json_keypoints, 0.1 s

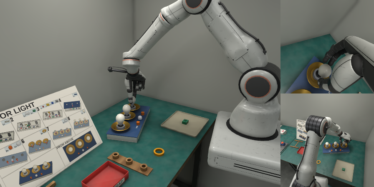R 674 -238 107, 1 1 -100, 32 -95 -1, 52, tips 21 28 177, 34 101 178, 9 102 178, -13 57 83, -31 58 74. Base. Camera 151 775 594, 39 -84 -37, -91 -41 -1
{"arm": {"points": [673.1, -239.0, 227.3, 662.6, -203.5, 107.6, 685.9, -271.9, 107.1], "thumb": [20.9, 28.3, 176.5], "index": [33.9, 101.4, 177.9], "middle": [8.9, 102.2, 177.5], "ring": [-13.4, 56.7, 83.4], "little": [-31.1, 58.2, 74.3]}, "base": [0.0, 0.0, 0.000]}

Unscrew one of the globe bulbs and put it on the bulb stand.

{"arm": {"points": [673.9, -240.0, 227.3, 677.6, -203.4, 107.3, 671.2, -276.5, 107.3], "thumb": [21.0, 29.3, 176.5], "index": [33.8, 104.2, 177.7], "middle": [9.3, 104.0, 177.6], "ring": [-13.6, 56.1, 89.1], "little": [-30.1, 56.4, 79.2]}, "base": [-0.1, -0.1, 0.000]}
